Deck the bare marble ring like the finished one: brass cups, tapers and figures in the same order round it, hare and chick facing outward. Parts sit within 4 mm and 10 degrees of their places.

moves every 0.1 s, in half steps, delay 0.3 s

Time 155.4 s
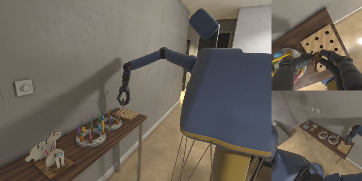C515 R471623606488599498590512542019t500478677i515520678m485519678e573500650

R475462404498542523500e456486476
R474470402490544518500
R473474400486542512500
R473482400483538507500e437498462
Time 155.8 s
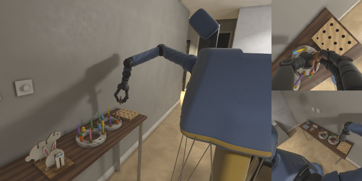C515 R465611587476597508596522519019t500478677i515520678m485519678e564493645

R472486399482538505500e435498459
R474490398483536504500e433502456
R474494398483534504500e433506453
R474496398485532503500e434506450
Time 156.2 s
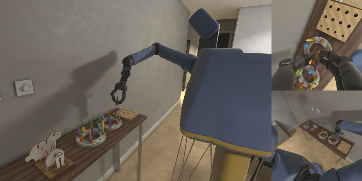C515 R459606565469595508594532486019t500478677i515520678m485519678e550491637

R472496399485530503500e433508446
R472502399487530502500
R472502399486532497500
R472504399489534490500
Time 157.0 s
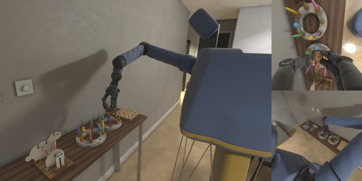C515 R445606517475597503571520432019t500478677i515520678m485519678e512493603

R479548421506530487500e444468371
R486560442504518495500e463462393
R494572468502506499500e477482429
R498578489e483518466
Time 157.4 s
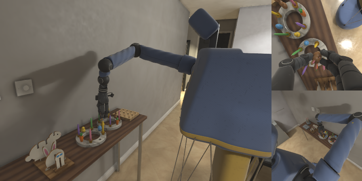C515 R440611500492599508553510416019t500478677i515520678m485519678e499495583

R499578498498500501500e483548489
R501564502e488548500
R502546499e492536498
R502524496
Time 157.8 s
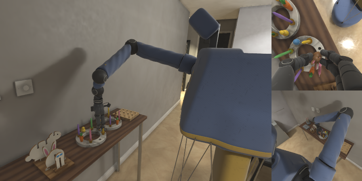C515 R438627492497599511546511412019t500478677i515520678m485519678e492491564

hold
hold
hold
R502506496504498502500
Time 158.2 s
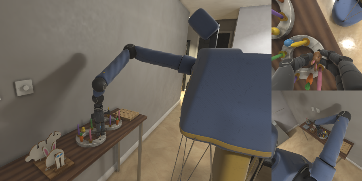C515 R438638492496599510546510412019t500478677i515520678m485519678e490499564

R503514493509496503500
R503518493
R502516496503498501500
R503512498
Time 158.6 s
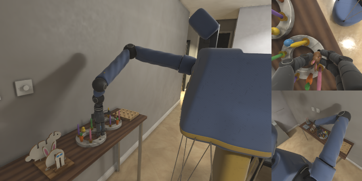C515 R438640492495599512546513412019t500478677i515520678m485519678e489499561

R502510499
hold
hold
hold
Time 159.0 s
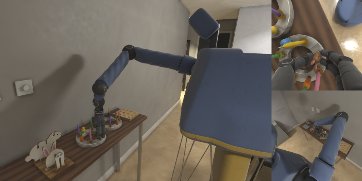C515 R438643491495599514548515413019t500478677i515520678m485519678e488501560

R501504497
R501510497
R502512499
R502510499
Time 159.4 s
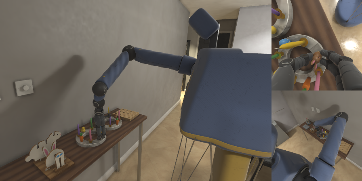C515 R438644491494599514548515413019t500478677i515520678m485519678e488502560

hold
hold
R501500497
hold
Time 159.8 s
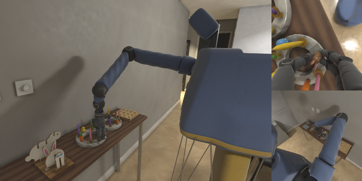C515 R438647491494599514548515413019t500478677i515520678m485519678e488504560

hold
hold
Rt500503499i500498500m500498500
Rt500499500i500499500m500500501
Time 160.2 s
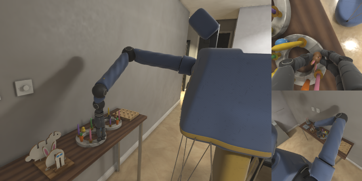C515 R438647491494599514548515413019t500478677i515520678m485519678e488504559

Rt500498500i500502500m500502500
Rt500497500i500503500m500503500
Rt500496500i500504500m500505500
Rt500494500i500507500m500510500
Ri500508500m500511500
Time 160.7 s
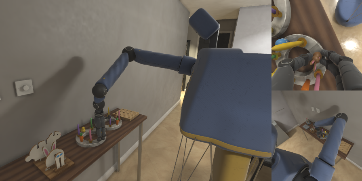C515 R438647491494599514547515413022t500476677i515521678m485520678e488504559

Ri500508500m500511500
Ri500506500
Ri500502500m500507501
R503490498i500499500
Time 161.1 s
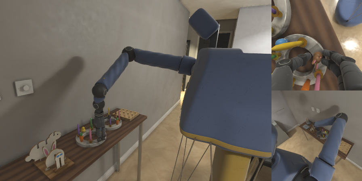C515 R438647491494599514547515413034t500470677i515527678m485526677e488504559

R503472498i500498500
R501452497i500498500m500499501
R499434498m500496500e509458503
R503420491m500495500e512448504
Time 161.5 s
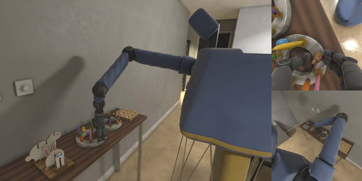C515 R439646491494599514548515413039t500470677i515530678m485533678e488503560

R512412478498500504500e515446505
R521416460493500507500e517452511
R533430440489500509500e514466515
R540442426486498512500e511476510
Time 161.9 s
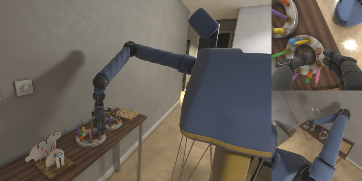C515 R439630490494599513548515413037t500470677i515529678m485530678e490494561

R545450418485498514500
R543450417484498515500
R543450417483498514500
R544454421484498513500
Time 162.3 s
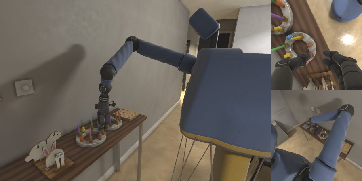C515 R446616476485599505547511413036t500470677i515529678m485529678e494484563

R542456425484498513500e503486493
R536462434486498512500
R526472452491500508500
R515484469493500504500
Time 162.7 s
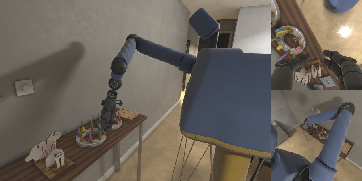C515 R456605458474596493547506412036t500470677i515529678m485529678e495481563

R506494487
hold
hold
hold
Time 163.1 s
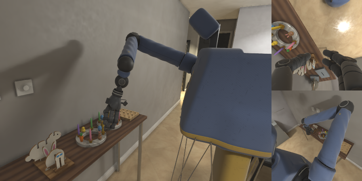C515 R460600449468594487547503412036t500470677i515529678m485529678e495478560

hold
hold
hold
hold
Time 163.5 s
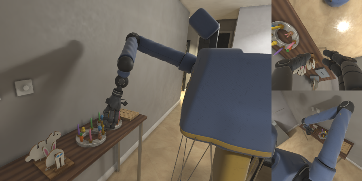C515 R460600450469594486547503412036t500470677i515529678m485529678e495478561

hold
hold
hold
hold
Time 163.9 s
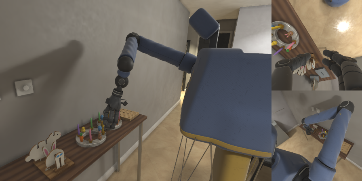C515 R460600450469594486547503412036t500470677i515529678m485529678e495478561

hold
hold
hold
hold
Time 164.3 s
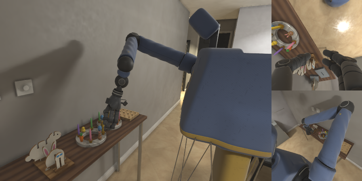C515 R460600450469594486547503412036t500470677i515529678m485529678e495478561

done
